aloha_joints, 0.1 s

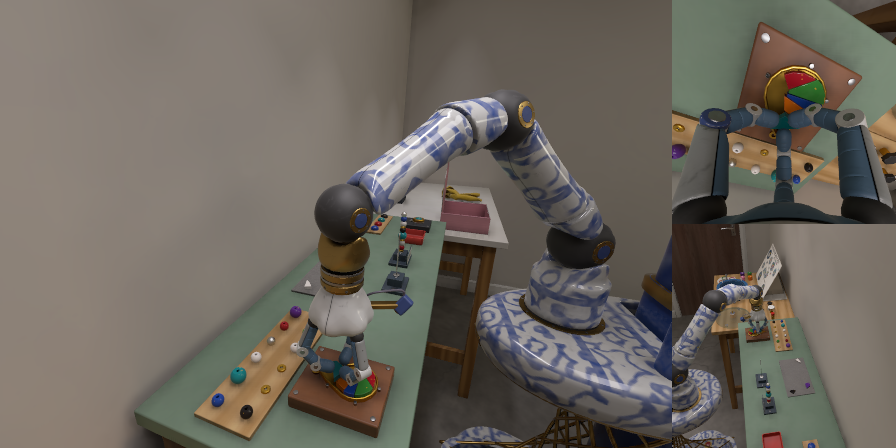R joints -25 40 21 79 -15 64 -29, 484 338 38, 1 0 -100, 22 98 0, 13, tips 0 -15 132, 12 7 133, -13 8 133. Torso joints 504. Base. Camera 397 710 405, 24 -92 -32, -97 -25 1
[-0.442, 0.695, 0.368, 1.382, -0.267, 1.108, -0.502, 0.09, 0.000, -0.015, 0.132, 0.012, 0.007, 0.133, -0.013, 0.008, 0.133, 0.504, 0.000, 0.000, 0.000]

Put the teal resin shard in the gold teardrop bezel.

[-0.442, 0.692, 0.368, 1.388, -0.267, 1.105, -0.500, 0.00, 0.000, -0.012, 0.130, 0.009, 0.005, 0.131, -0.008, 0.004, 0.130, 0.504, 0.000, 0.000, 0.000]
